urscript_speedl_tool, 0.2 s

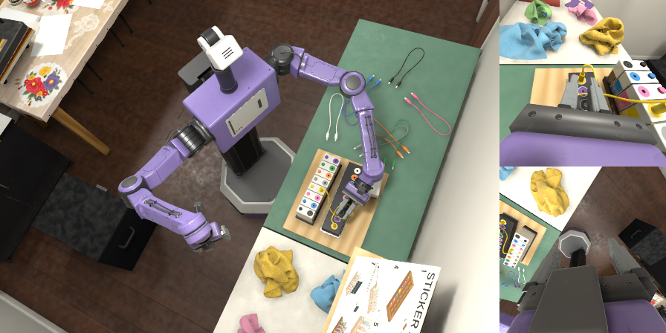R -337 1281 250, 0 100 0, -93 0 -36, 94. L 104 1571 399, -59 43 -68, -76 -1 65, 22. Base. Camera 2490, -15 92 36, 99 17 0

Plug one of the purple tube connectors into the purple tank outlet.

speedl(in_tool([0.000, 0.000, 0.000, 0.00, 0.00, 0.00]), a=5) # right
rq_move(0) # right
speedl(in_tool([0.031, -0.001, -0.014, 0.00, 0.00, 0.00]), a=5) # left
rq_move(197) # left
set_base([0.000, 0.000, 0.00])
